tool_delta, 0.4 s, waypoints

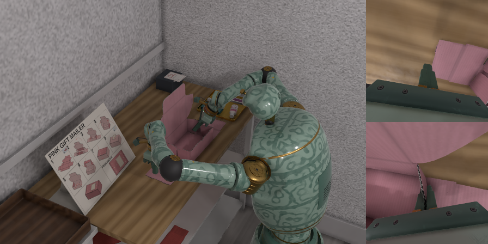R 70 1452 2030, -53 84 6, 13 1 99, 2. L -110 1405 1649, -2 100 -2, 51 3 86, 0. Base. Camera 2276, 0 57 82, 100 -1 0

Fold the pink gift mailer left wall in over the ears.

R495501508498502498498 L501502521500500500500 B500500500
